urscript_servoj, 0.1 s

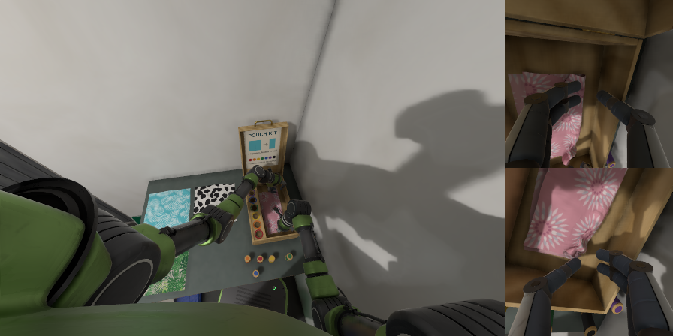R joints -19 -5 94 22 -98 56, 419 -94 67, 28 -11 -95, 75 -59 29, 21, tips 0 -20 145, 12 19 147, -12 19 147. L joints -14 23 51 62 -52 93, 613 -26 64, 11 -29 -95, 34 -89 31, 22, tips 0 20 145, 12 -19 147, -12 -19 147. Torso joints 779. Base. Camera 105 15 974, 56 12 -82, 22 -98 0
servoj([-0.3236, -0.0905, 1.6461, 0.3801, -1.7150, 0.9741]) # right
rq_move(212) # right
set_thumb([0.000, -0.020, 0.145]) # right
set_index([0.012, 0.019, 0.147]) # right
set_middle([-0.012, 0.019, 0.147]) # right
servoj([-0.2435, 0.3969, 0.8856, 1.0814, -0.9064, 1.6306]) # left
rq_move(210) # left
set_thumb([0.000, 0.020, 0.145]) # left
set_index([0.012, -0.019, 0.147]) # left
set_middle([-0.012, -0.019, 0.147]) # left
set_torso([0.779])
set_base([0.000, 0.000, 0.0000])

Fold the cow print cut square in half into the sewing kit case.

servoj([-0.3238, -0.1065, 1.6948, 0.3797, -1.7301, 0.9804]) # right
rq_move(211) # right
set_thumb([0.000, -0.020, 0.146]) # right
set_index([0.012, 0.020, 0.146]) # right
servoj([-0.2459, 0.3830, 0.9421, 1.0523, -0.9254, 1.6796]) # left
set_index([0.012, -0.020, 0.147]) # left
set_base([0.000, 0.000, -0.0001])
